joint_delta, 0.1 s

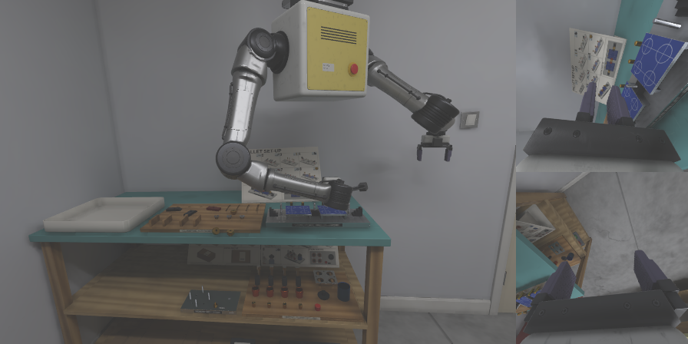R joints -54 0 72 113 51 -90 -12, -120 -560 1037, 1 0 -100, -76 -65 -1, 94. L joints -12 26 -115 92 -105 -84 13, -64 17 978, 83 -54 -15, -11 10 -99, 21. Torso joints 760. Base. Camera -714 638 1228, 87 -45 -20, -47 -88 -4

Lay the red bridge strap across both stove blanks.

L537587530623603576445521 B500500500
